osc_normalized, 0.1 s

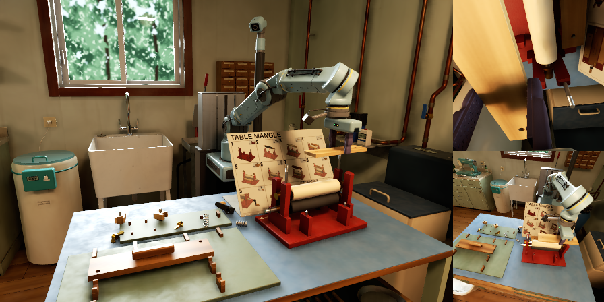R 741 45 266, 0 1 -100, -100 -8 0, 47. Base. Camera 1430 -557 454, -91 34 -23, 35 94 1

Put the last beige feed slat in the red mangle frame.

[0.012, 0.007, -0.064, 0.000, 0.000, 0.000, -0.03, 0.000, 0.000, 0.000]
